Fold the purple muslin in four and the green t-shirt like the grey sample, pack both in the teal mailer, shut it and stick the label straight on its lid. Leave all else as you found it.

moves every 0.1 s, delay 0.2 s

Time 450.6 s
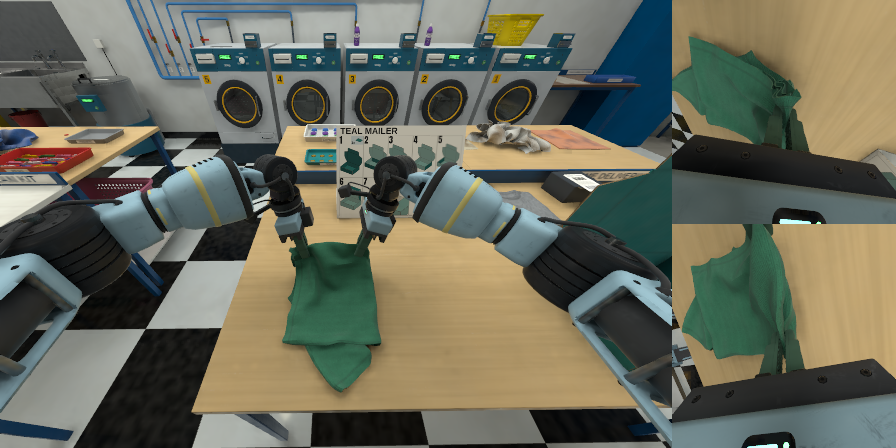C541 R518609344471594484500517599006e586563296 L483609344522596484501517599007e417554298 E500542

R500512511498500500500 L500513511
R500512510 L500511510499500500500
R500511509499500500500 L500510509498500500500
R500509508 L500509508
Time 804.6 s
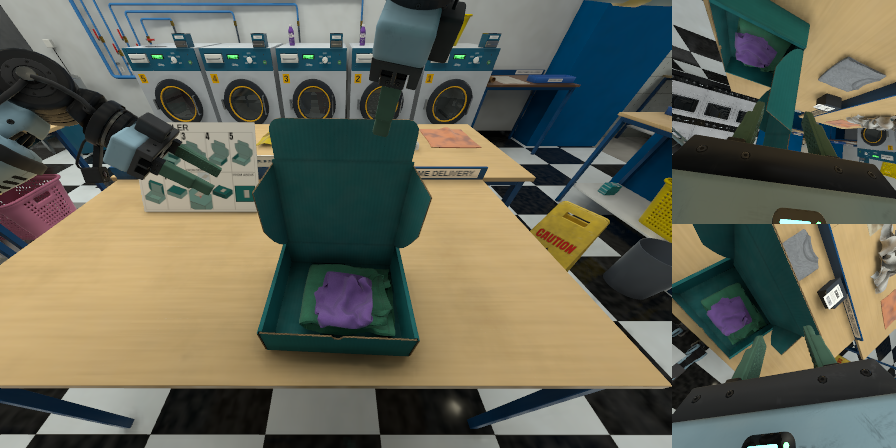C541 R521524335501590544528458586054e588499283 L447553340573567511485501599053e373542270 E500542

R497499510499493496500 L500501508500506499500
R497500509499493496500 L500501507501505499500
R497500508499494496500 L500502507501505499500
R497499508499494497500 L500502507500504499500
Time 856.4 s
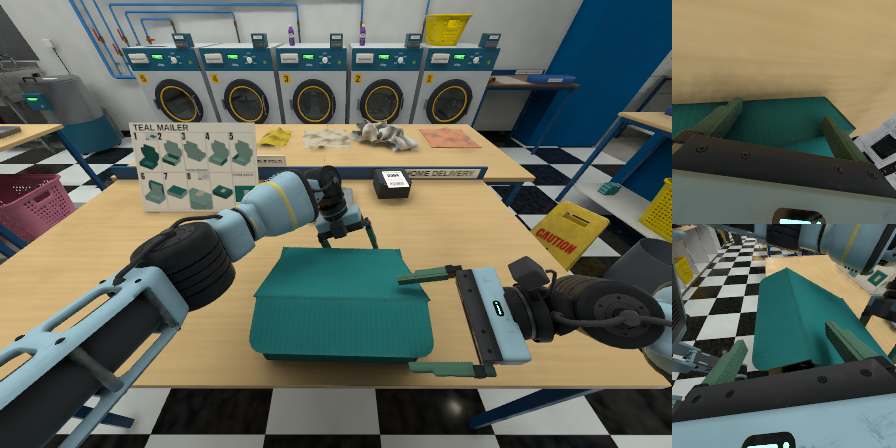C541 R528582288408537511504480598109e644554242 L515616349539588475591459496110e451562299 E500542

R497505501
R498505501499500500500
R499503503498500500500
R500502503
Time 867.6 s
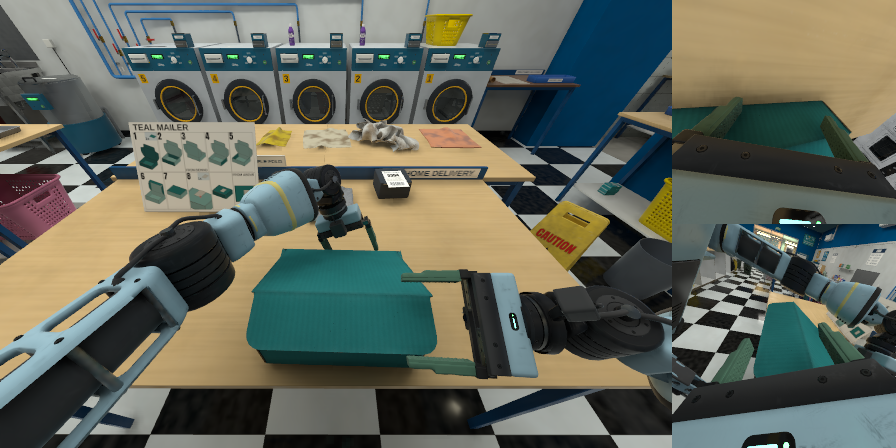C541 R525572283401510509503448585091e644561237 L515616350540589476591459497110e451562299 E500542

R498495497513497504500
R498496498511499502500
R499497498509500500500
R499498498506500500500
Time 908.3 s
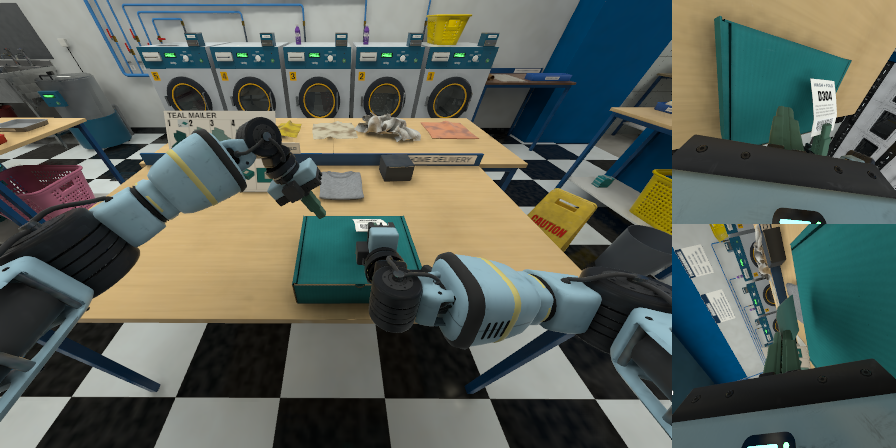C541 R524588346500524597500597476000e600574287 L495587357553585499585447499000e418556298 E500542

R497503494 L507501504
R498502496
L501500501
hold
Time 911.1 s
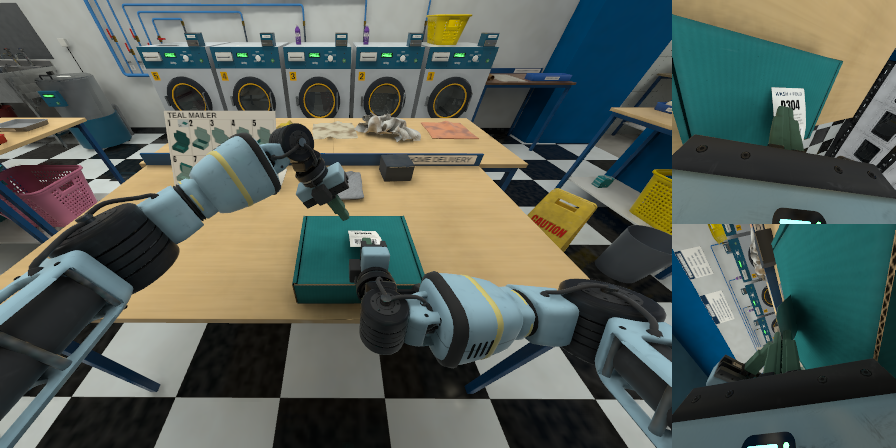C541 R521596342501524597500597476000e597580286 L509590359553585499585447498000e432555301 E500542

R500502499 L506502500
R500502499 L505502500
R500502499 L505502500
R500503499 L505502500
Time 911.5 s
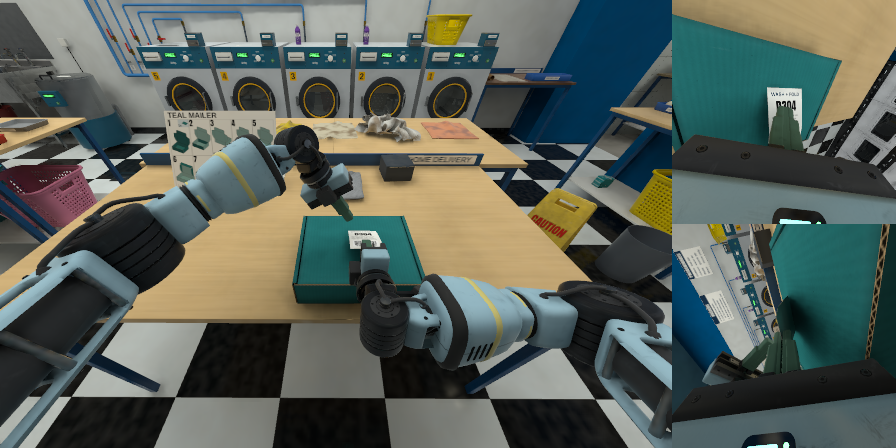C541 R521597341501524597500597476000e597580286 L512591359553585499585447498000e434556301 E500542

R500502499 L505502500
R500502499 L505503500
R500502499 L505503500
R500503499 L505502500
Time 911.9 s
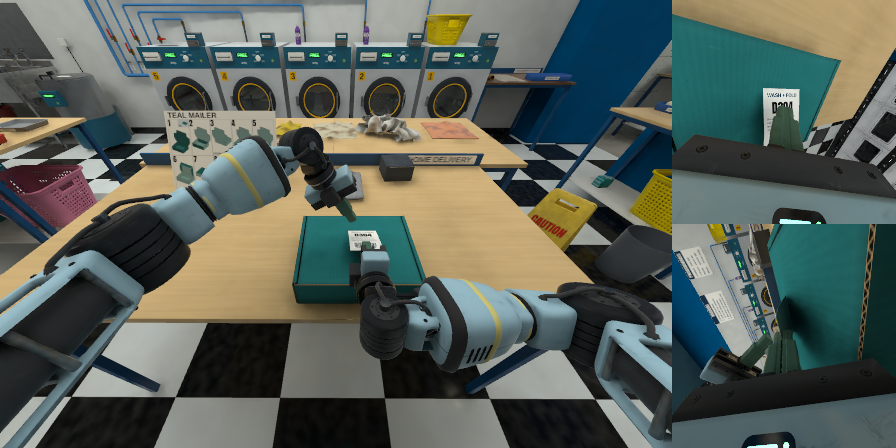C541 R521598341501524597500597476000e597581285 L514592359553585499585447498000e436556301 E500542

R500503499 L505502500
L505503500
R500502499e500498501 L505503500
R500502499 L505503500
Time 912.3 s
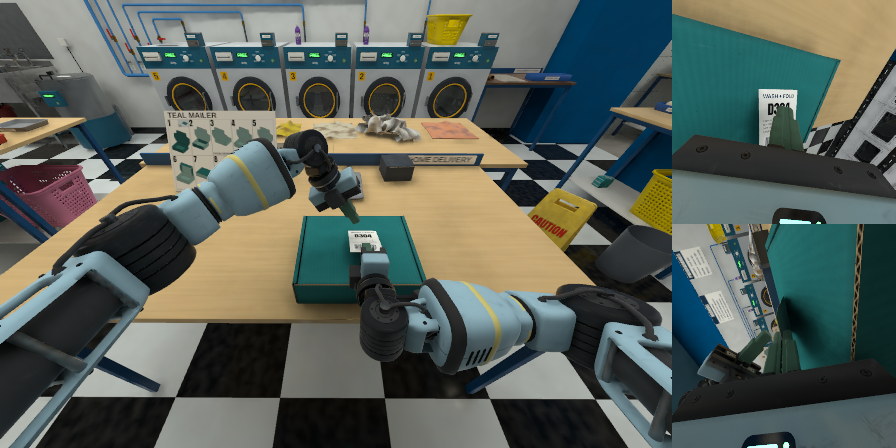C541 R521599340501524597500597476000e597581285 L516593359553585499585447498000e437556301 E500542

R500502500 L505503500
R500503500 L505504500
R500503499 L504504500
R500502499 L504504500
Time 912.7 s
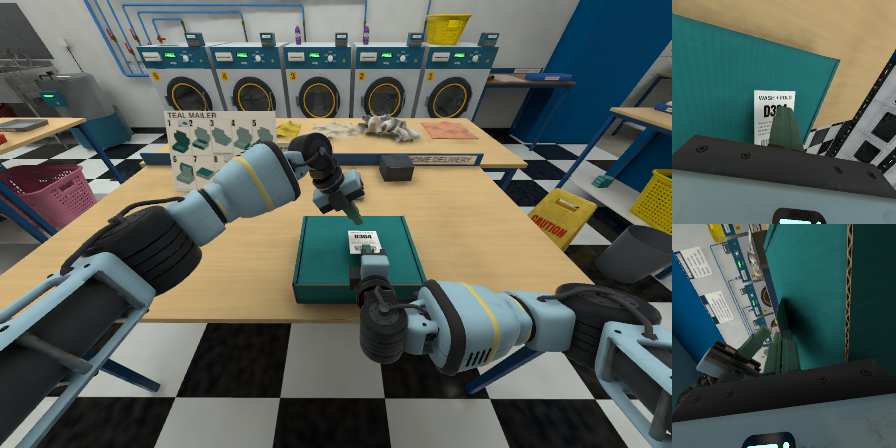C541 R521600340501524597500597476000e597581285 L518595359553585499585447498000e440557301 E500542

R500502499 L504503500
R500503499 L504504500
L504505500
R500502500 L504505500
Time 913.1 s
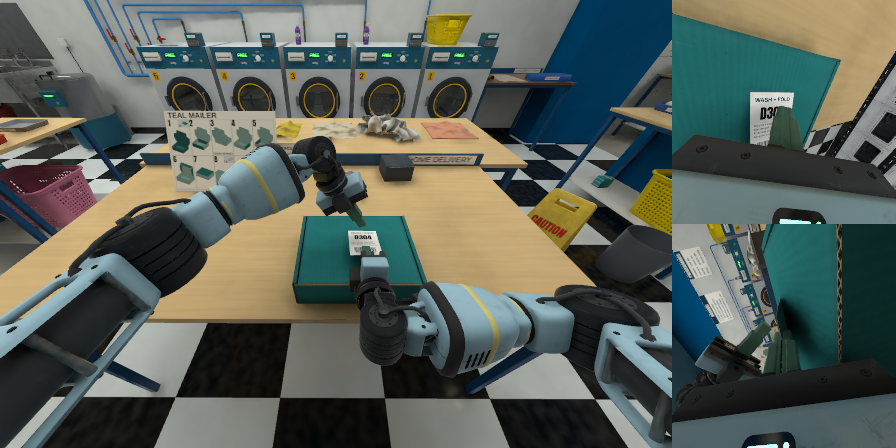C541 R521601340501524597500597476000e597582285 L520596359553585499585447498000e442557301 E500542

R500503500 L503504500
L503505500
L502504500
R500501500 L501502500
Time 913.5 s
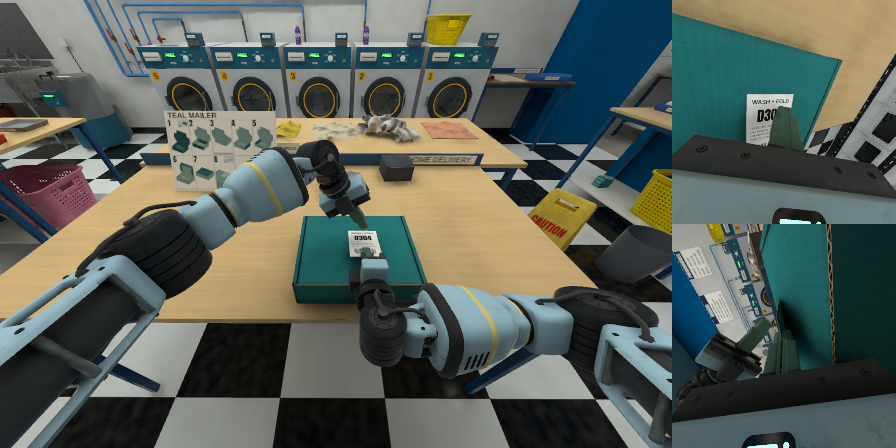C541 R521602340501524597500597476000e597582285 L521598359553585499585447498000e443558300 E500542

hold
hold
hold
L500501500
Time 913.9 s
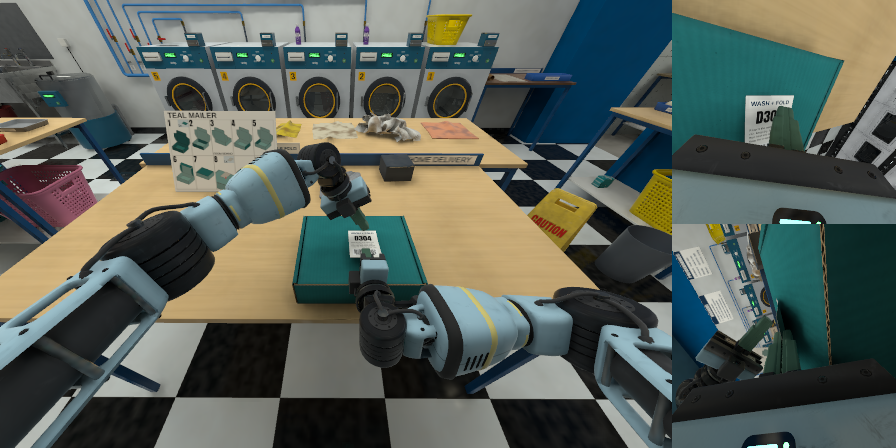C541 R521603340501524597500597476000e597582285 L522599359553585499585447498000e444558300 E500542

L500503501
L500505501
L500505501
L500505502
L500506501
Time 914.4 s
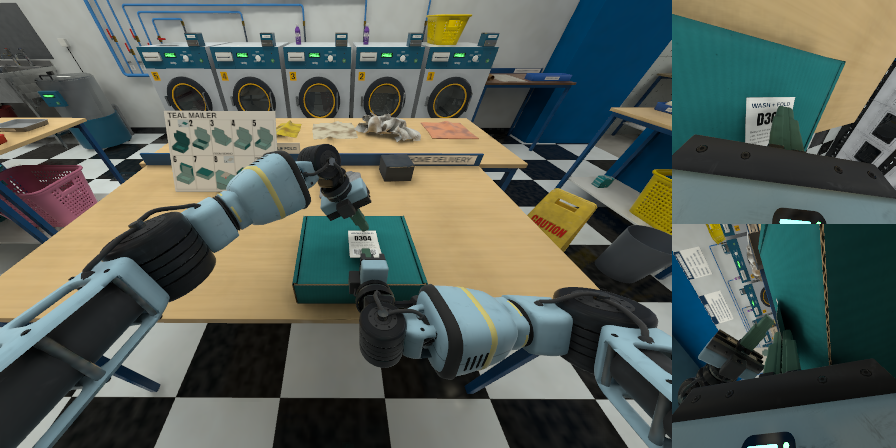C541 R521603340501524597500597476000e596582285 L522600359553585499585447498000e444559300 E500542

L500506500
L499505500
L499503501
L500502500
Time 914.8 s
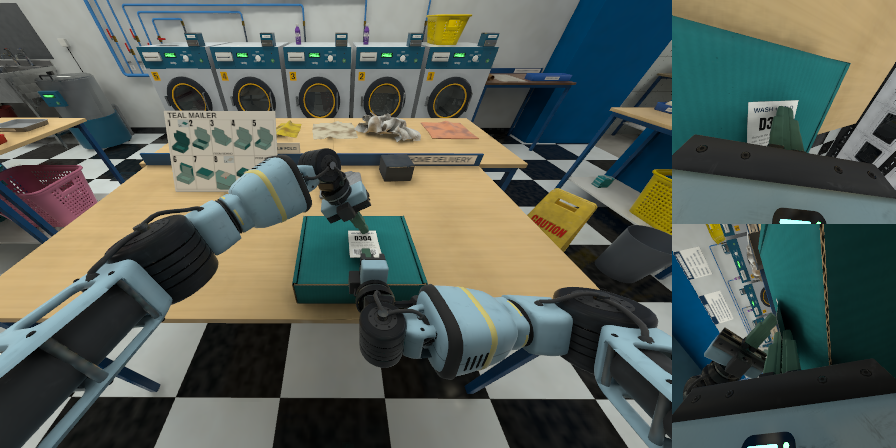C541 R521603340501524597500597476000e596582285 L522603359553585499585447498000e445560300 E500542

L501502500
L500502500
hold
L500501500
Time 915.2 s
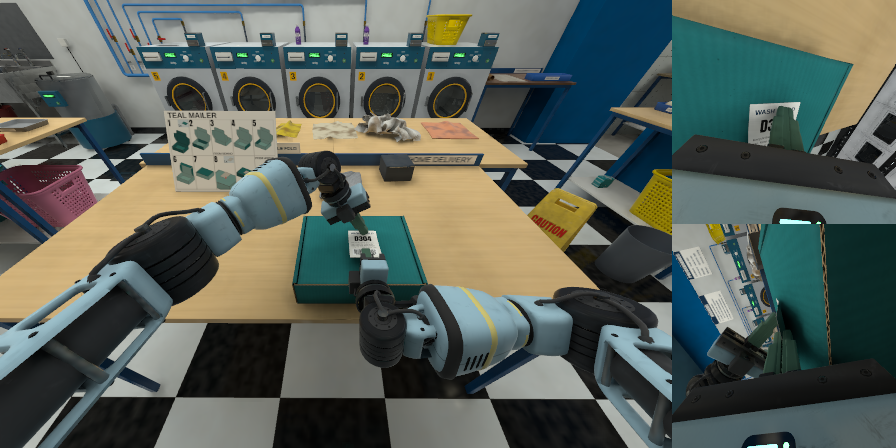C541 R521603340501524597500597476000e596582285 L522604359553585499585447498000e445560300 E500542

L500502500
hold
L500502500
L500503500
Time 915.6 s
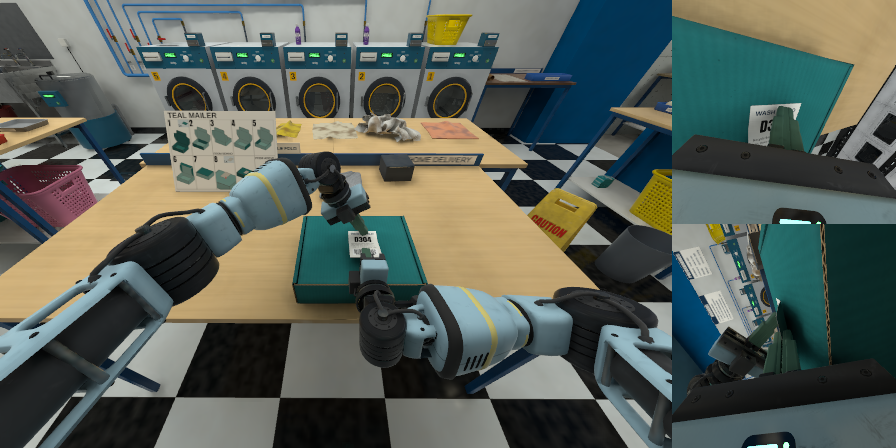C541 R521603340501524597500597476000e597582285 L522604359553585499585447498000e445561300 E500542

hold
L500504500
hold
L500505500
R500500500 L500500500
hold
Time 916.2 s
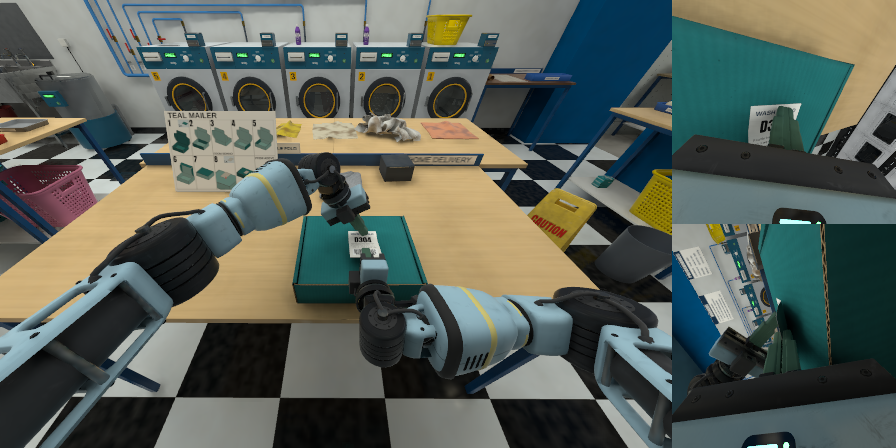C541 R521603340501524597500597476000e597582285 L522605359553585499585447498000e445561300 E500542

hold
hold
hold
hold
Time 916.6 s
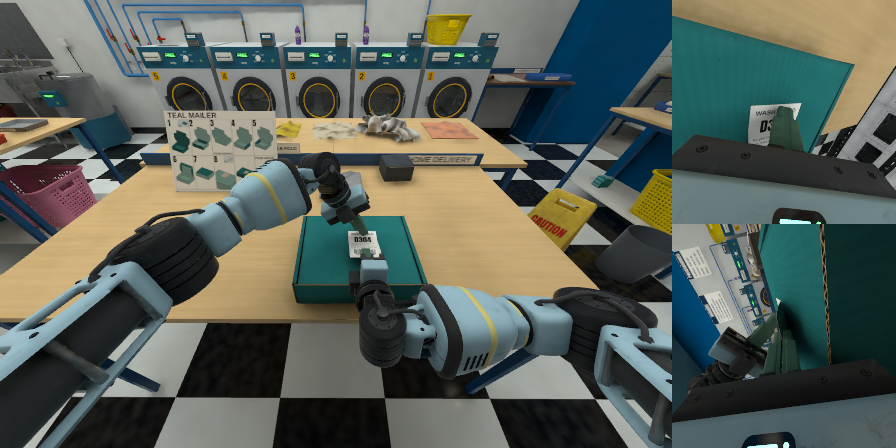C541 R521603340501524597500597476000e596582285 L522604359553585499585447498000e445561300 E500542

R500499500500500500512
R500498500 L500501501
R500497500
R500497500
R500498498
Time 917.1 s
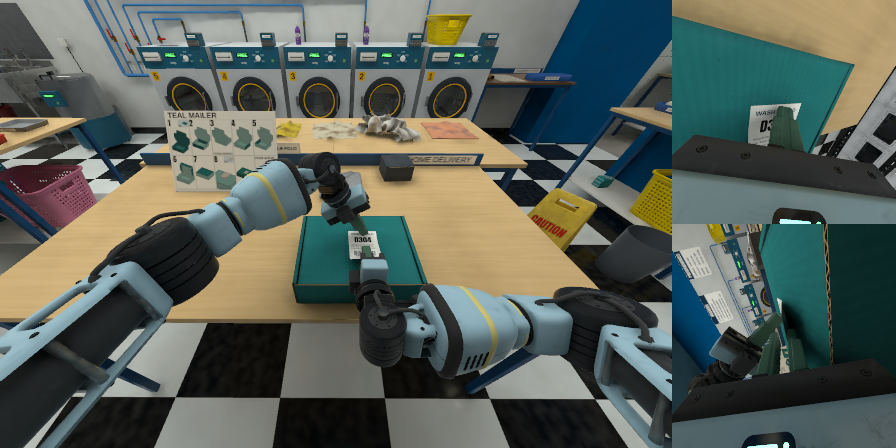C541 R521602340501524597500597476012e597582285 L522605359553585499585447498000e445561300 E500542

R500499495
R500500492 L500502500
R500500490
R500499487
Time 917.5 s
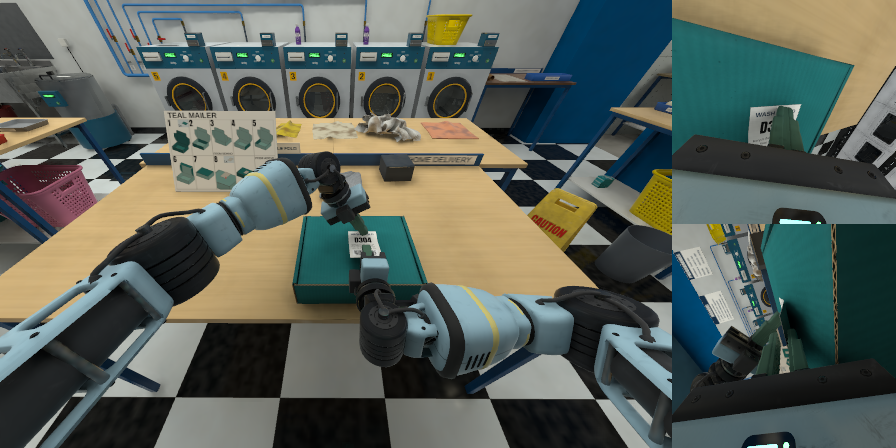C541 R521601339501524597500597476012e597582285 L522604359553585499585447498000e445561300 E500542

R500500488
R500500488
R500500489
R500500491
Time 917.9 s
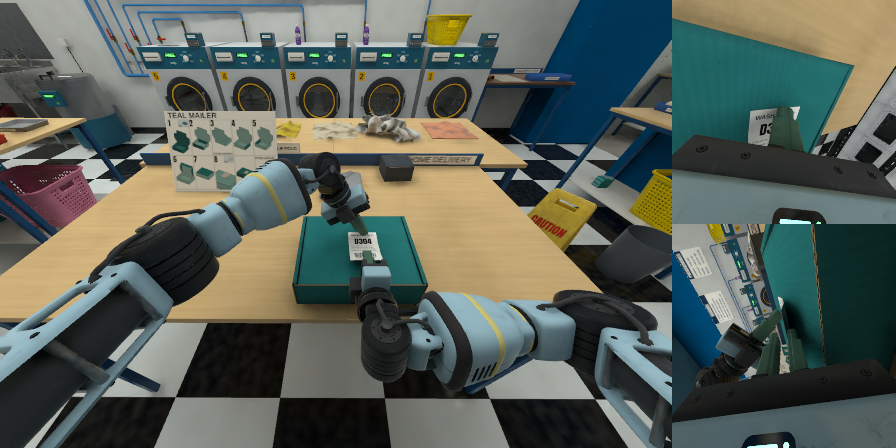C541 R521601334501524597500597476012e597584284 L522605359553585499585447498000e445561300 E500542

R500500493
hold
hold
hold
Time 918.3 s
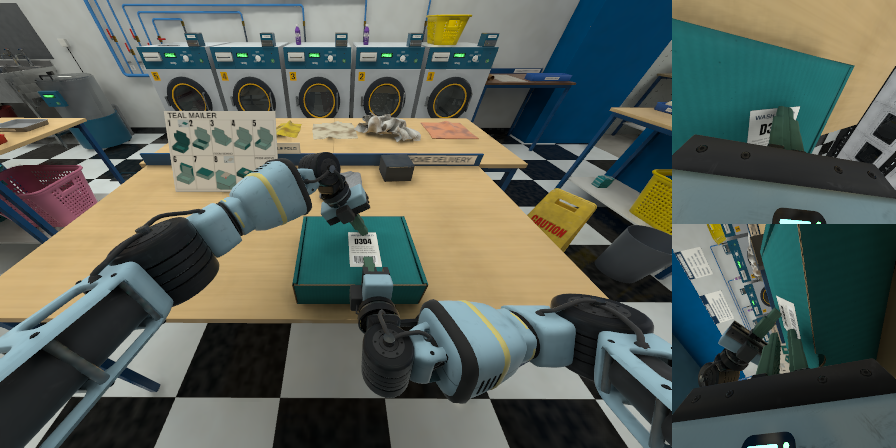C541 R521601330501524597500597476012e597585283 L522605359553585499585447498000e445561300 E500542

R501499492499497500503e505496500
R501498484498494500496e510495498 L500501501
R502498480497493499500e512496496 L500501502
R502499479497493499500e513497495 L500501503
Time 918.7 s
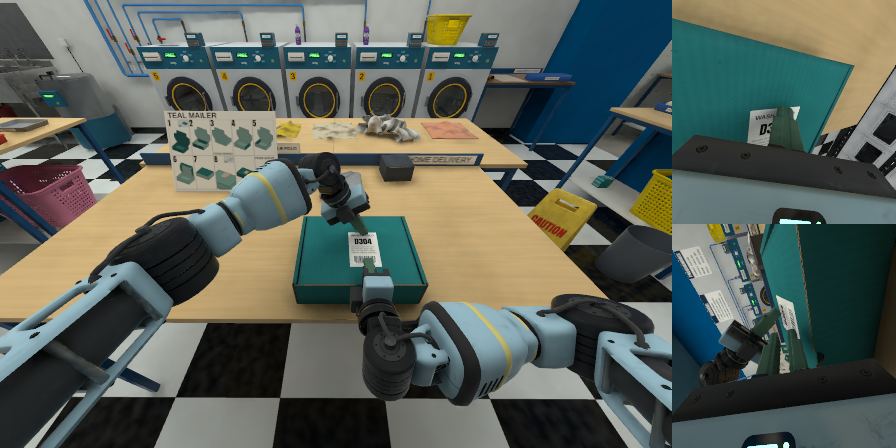C541 R521601328499525597500597475015e597584283 L522604359553585499585447498000e445561300 E500542

R501501479496492500500
R501505481496491500494 L501502503
R502510485496492499500 L501502503
R501513490496492499500
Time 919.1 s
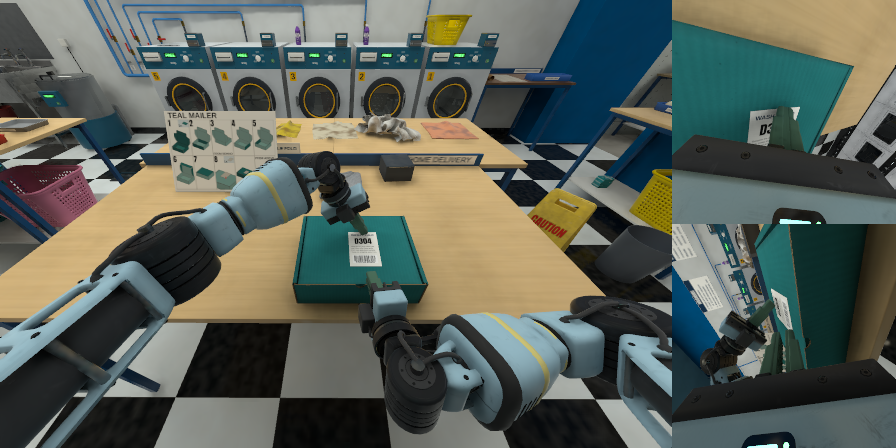C541 R521601318487530594504595470000e605583280 L522604360553585499585447498000e446560300 E500542

R500516495497492499500 L501502502
R500517499497493500500 L500502503
R501516502497495500500 L500502503
R501514504498496500500e507495497
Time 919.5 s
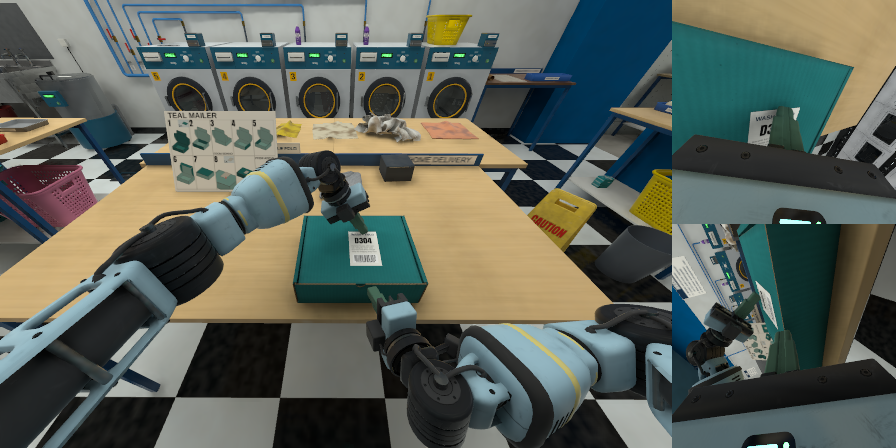C541 R522606314478535591509594466000e609582277 L522604361553585499585447498000e447560300 E500542

R500509505 L501502502
R500504505500499500500
R500502502
R500501501
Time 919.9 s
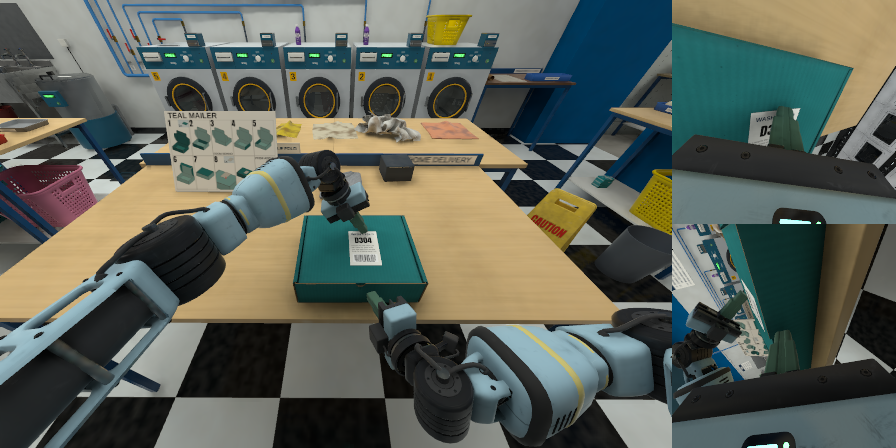C541 R522611316473537589511593465000e612581275 L522605362553585499585447498000e448560300 E500542

hold
hold
R500500503
R500500506
R500500507
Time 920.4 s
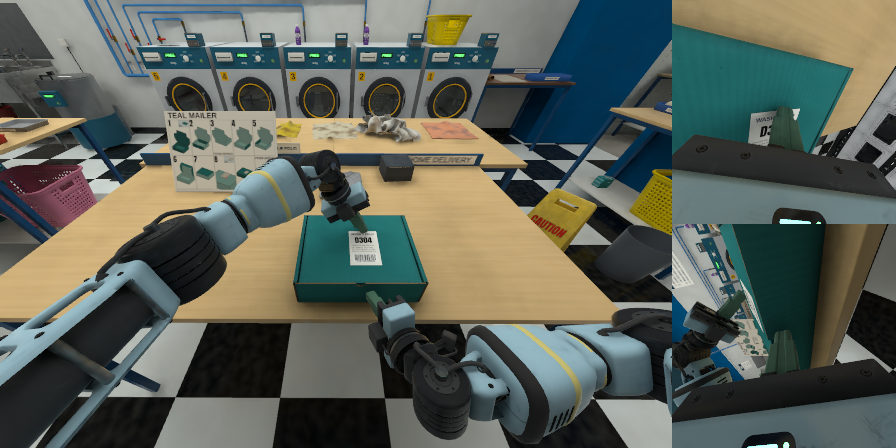C541 R522612316472537589511593465000e612581275 L522605362553585499585447498000e448560300 E500542

R500500505
R501500503
R501500502
hold
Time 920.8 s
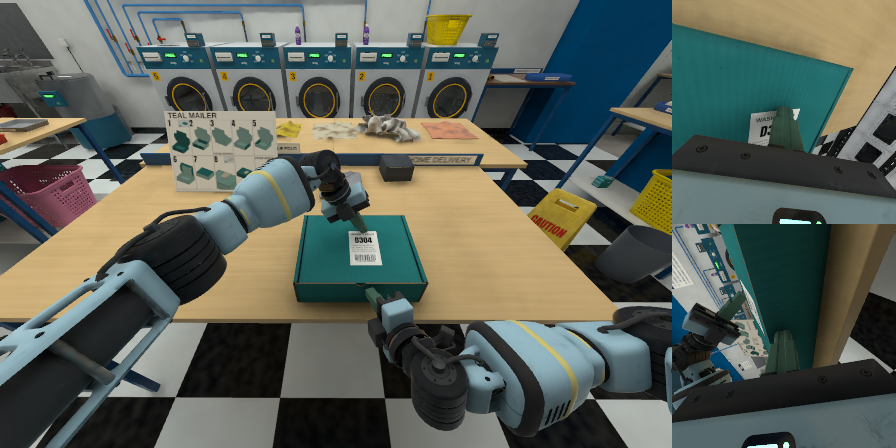C541 R522612318472537588511593465000e613580276 L522605362553585499585447498000e448560300 E500542

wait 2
R500500501
L500502501
L500503501
L500504500
hold
L500504499
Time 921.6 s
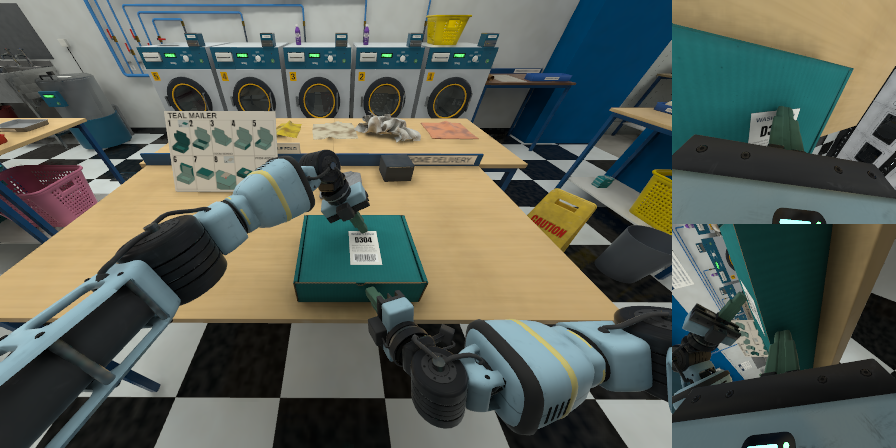C541 R522612319472537589511593465000e613580276 L522605362553585499585447498000e448560300 E500542

L500504497
L500505495
L500505492
L501505489
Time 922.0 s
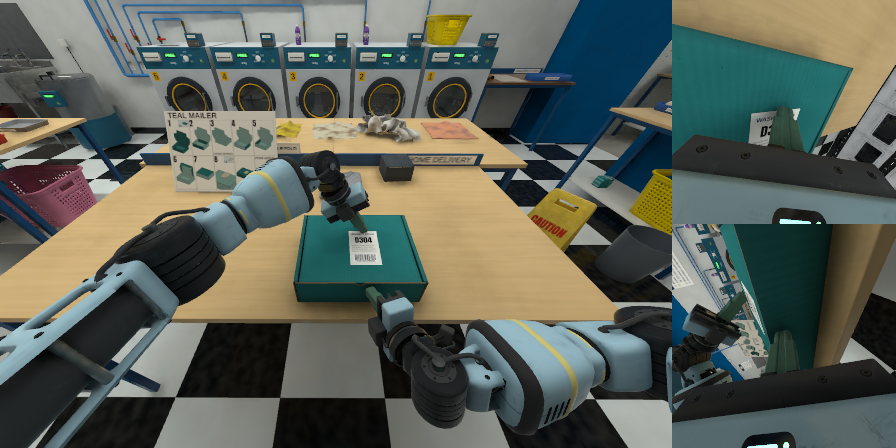C541 R522612319472537589511593465000e613580276 L522605362553585500585447498000e446560300 E500542

L501505487
L501505486
L501505485
L502505485
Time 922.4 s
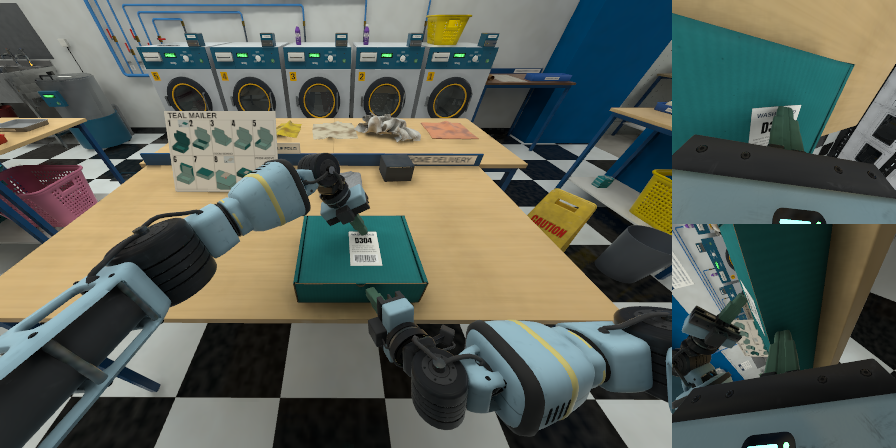C541 R522612318472537589511593465000e613580276 L521605359553585501585447498000e443561300 E500542

L502505485
L501504485
L501504485
L501505486
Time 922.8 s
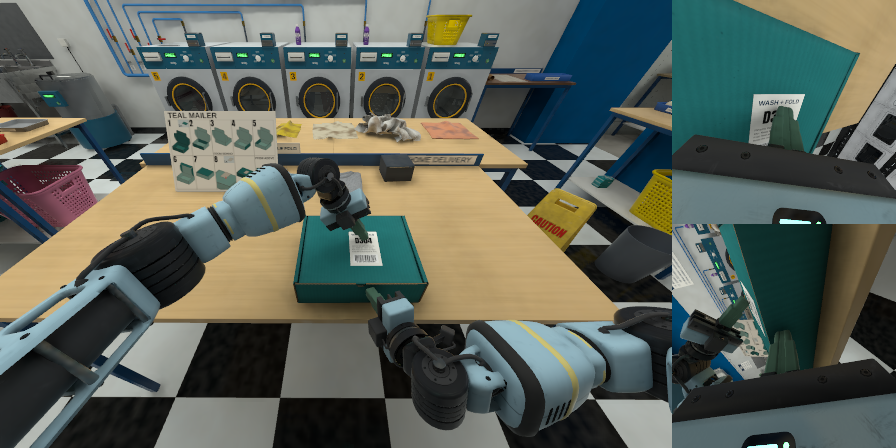C541 R522612318472537589511593464000e613580276 L522605355553585501585447498000e438563300 E500542

L501505486
L502505485
L502505485
L502505485
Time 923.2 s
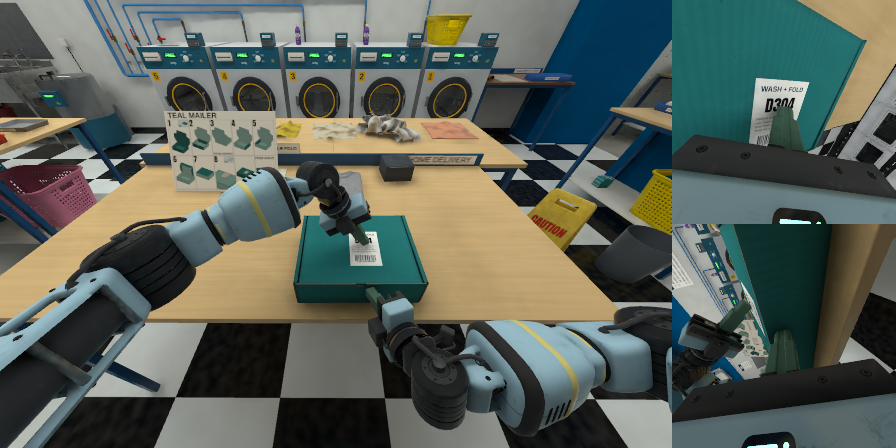C541 R522612318472537588511593464000e613580276 L521605350553585501585447498000e435564299 E500542

L501505485
L501505485
L501504485
L502505485
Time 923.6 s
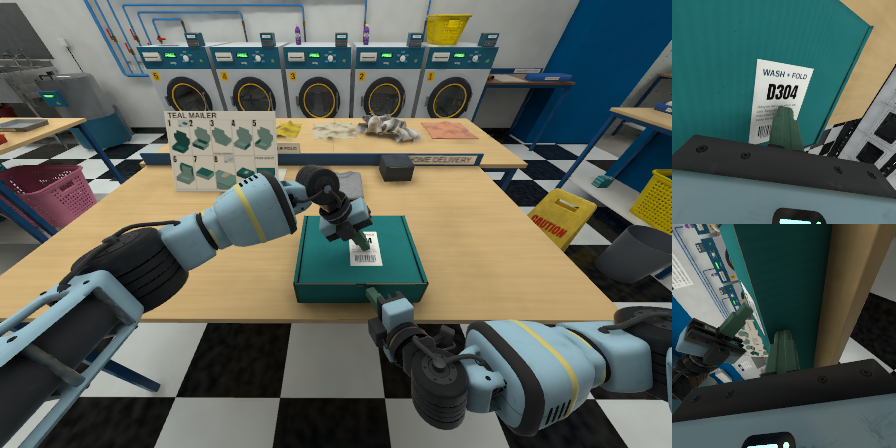C541 R522612318472537588511593464000e613580276 L521605345553585501585447498000e431565299 E500542

L502505485
L501505486
L501505487
L501505489
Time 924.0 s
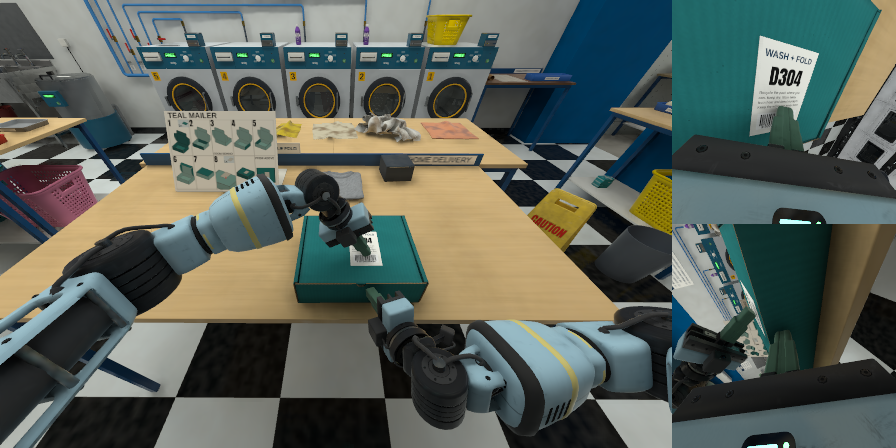C541 R522612318472537589511593464000e613580276 L521605340553585501585447498000e428566298 E500542

L501505489
L501505491
L501505493
L501505494
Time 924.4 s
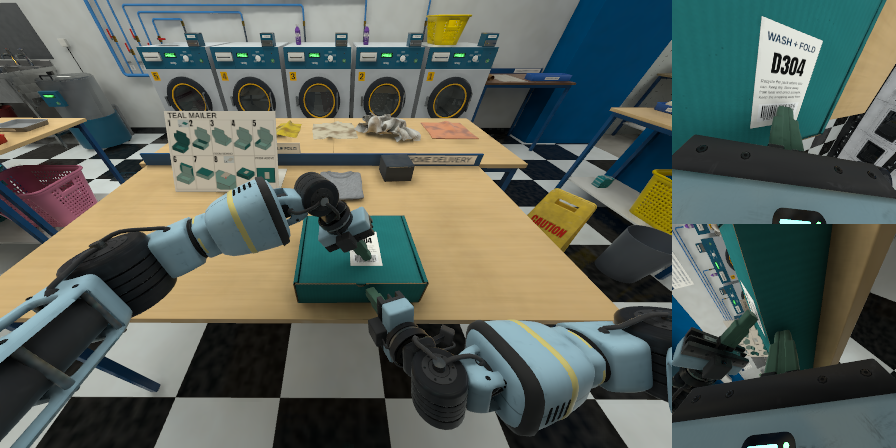C541 R522612318472537589511593464000e613580276 L521605338553585501585447498000e427566298 E500542

hold
hold
hold
L501502496
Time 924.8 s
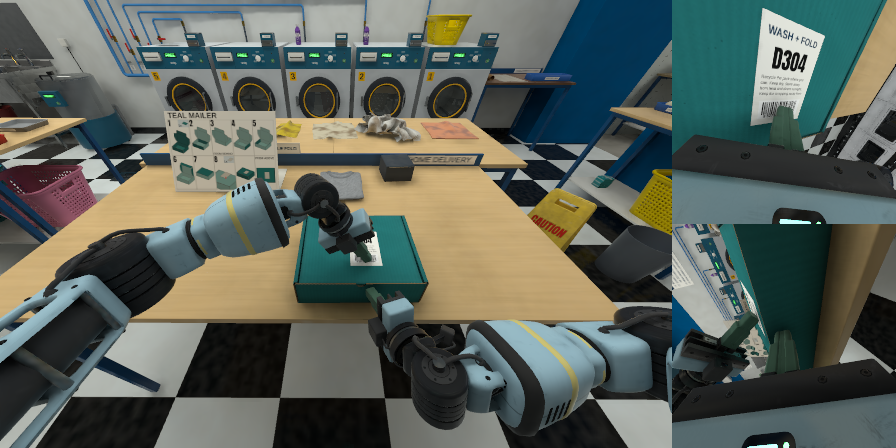C541 R522612318472537589511593464000e613580276 L521605337553585501585447498000e427566298 E500542

L501500496498500500510
L501498497499500500507
L500497499499500501507
L499496502500500503500
L499495505502500505509
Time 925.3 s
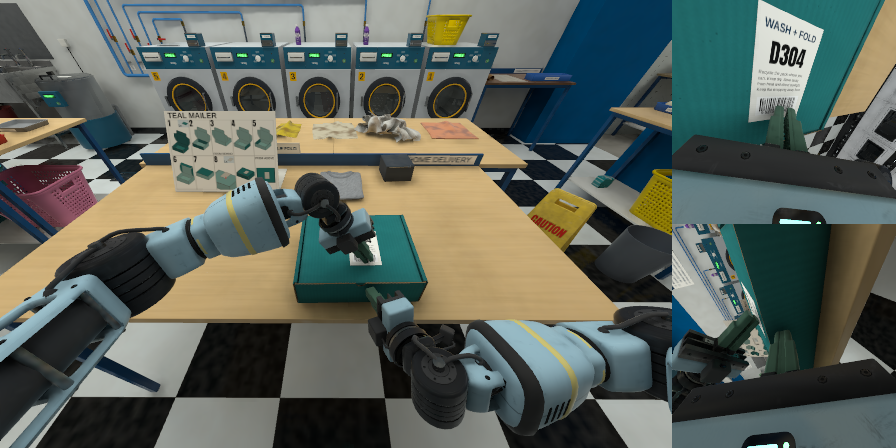C541 R522612319472537589511593465000e613580276 L522604336553585500585447498004e427566298 E500542

L499496509504499509500
L499497514505498513509
L499498520506498516500
L499498525507498517510
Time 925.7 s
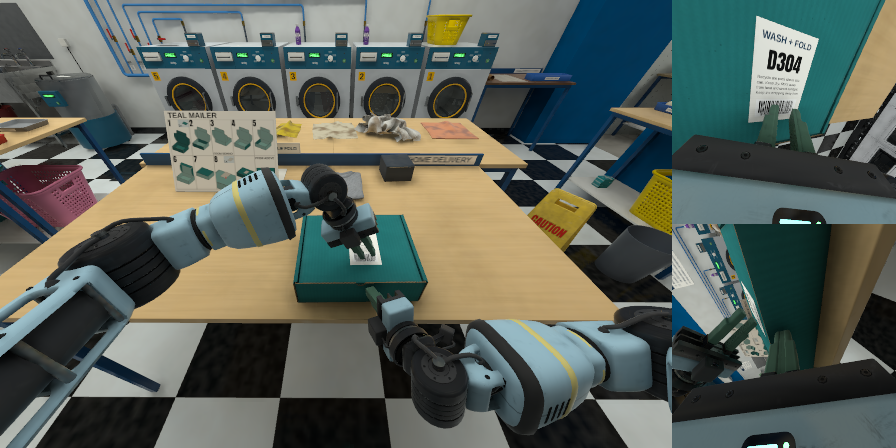C541 R522612319472537589511593465000e613580276 L521603339544590504590456498023e430562299 E500542

L499498526507497517500
L499500526507497517500
L499501525506498515500
L500502522505499512500
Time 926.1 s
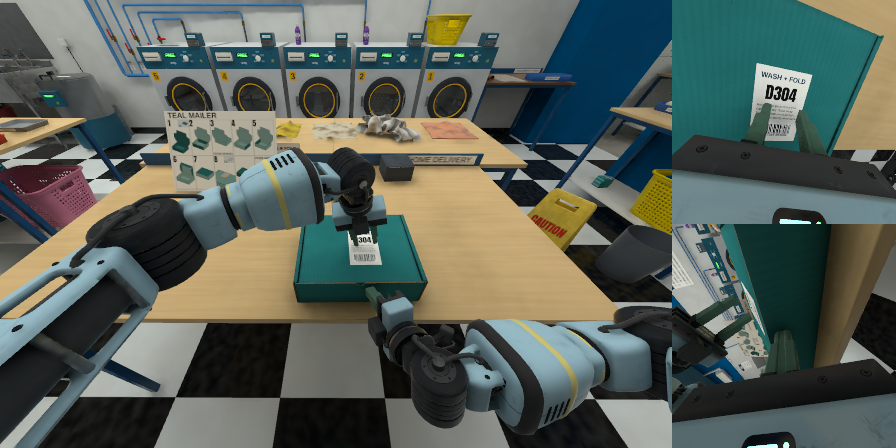C541 R522612319472537589511593465000e613580276 L521602351517597515599483498036e447551301 E500542

L499503518505499510500
L499504513504499508500
L499505508
L500505504501499502500
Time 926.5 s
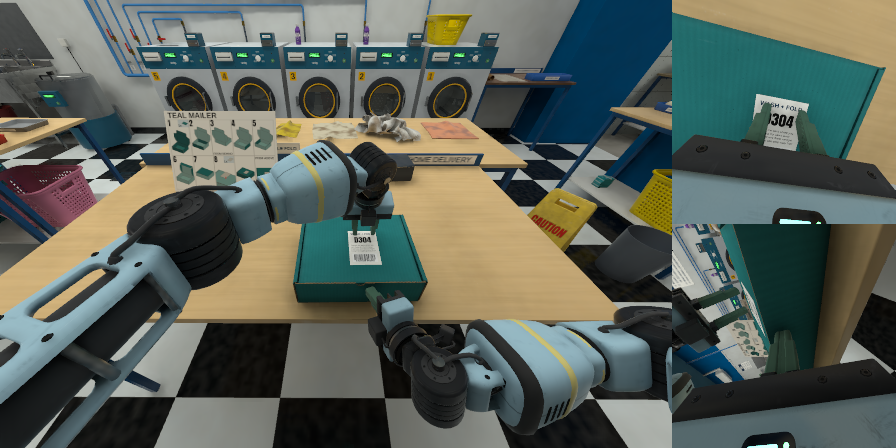C541 R522612319472537589511593465000e613580276 L521604359501598522600499499036e460549299 E500542

L500505502
L501505500
hold
hold
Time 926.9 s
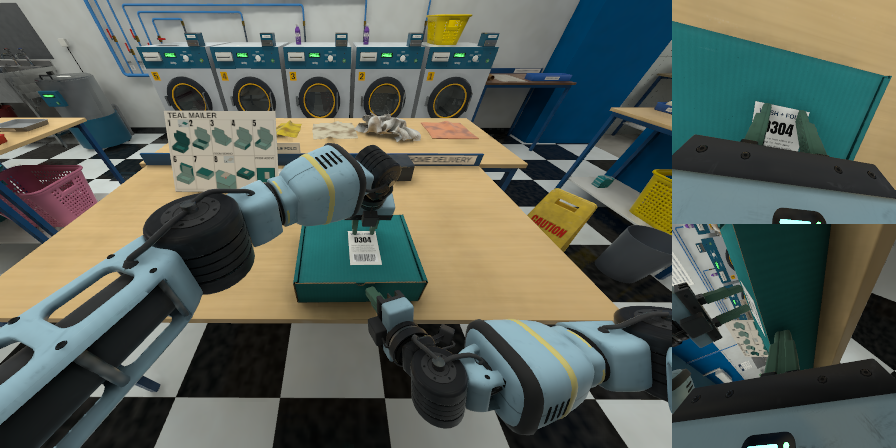C541 R522612319472537589511593465000e613580276 L521605360499597523600501500036e463549298 E500542

L500502500
L500503500
L500504500
L500505500
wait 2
L500506500
L500506498
L500505497
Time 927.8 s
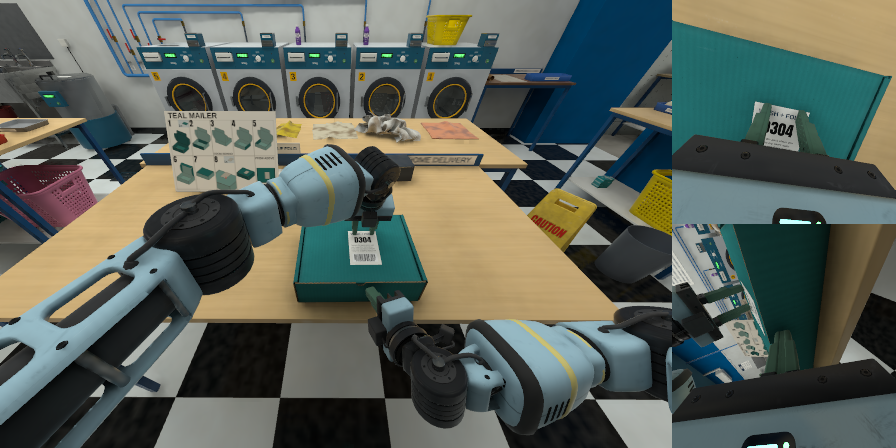C541 R522612319472537589511593465000e613580276 L521606361500597523600500500035e462550298 E500542

L500505494
L500506491
L500505489
L500505489
